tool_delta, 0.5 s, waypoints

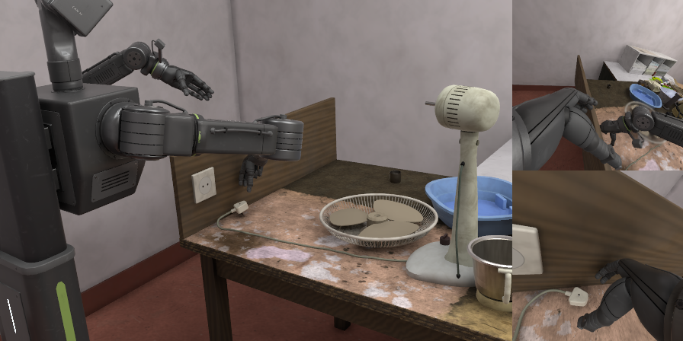R -69 549 1538, -24 96 -15, -25 9 96, 66, tips 13 0 104, 20 79 105, 5 79 105, -8 34 55, -18 33 50. L -184 271 1569, 56 60 -57, -60 -17 -78, 81, tips 13 10 103, 18 -89 104, 3 -89 105, -11 -90 102, -24 -88 86. Camera 646, -2 31 95, 100 7 0

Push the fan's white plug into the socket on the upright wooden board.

R500501513497500498491t500506500i500495500m500495500r500500500l499499500 L500500500500500500500
